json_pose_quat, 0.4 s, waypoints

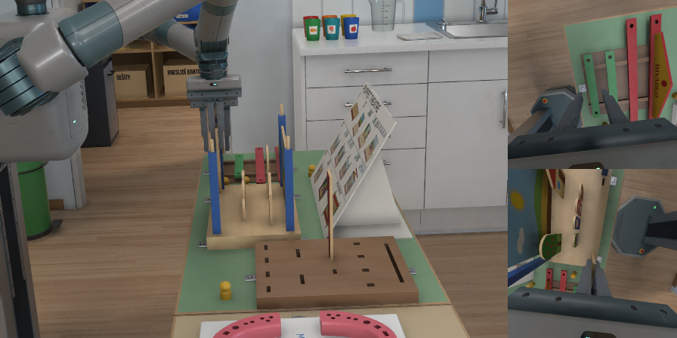R 422 156 137, 0 0 -100, -100 1 0, 5. L 408 412 54, 0 0 -100, 100 0 0, 46. Base. Camera 501 -1658 660, 0 95 -31, 100 -2 -4
{"right": {"position": [0.422, 0.156, 0.137], "rotation": [0.001, -0.705, 0.709, 0.000], "gripper": 0.005}, "left": {"position": [0.408, 0.412, 0.054], "rotation": [0.000, -0.708, -0.706, -0.001], "gripper": 0.046}, "base": [0.000, 0.000, 0.000]}

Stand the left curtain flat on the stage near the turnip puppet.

{"right": {"gripper": 0.020}}
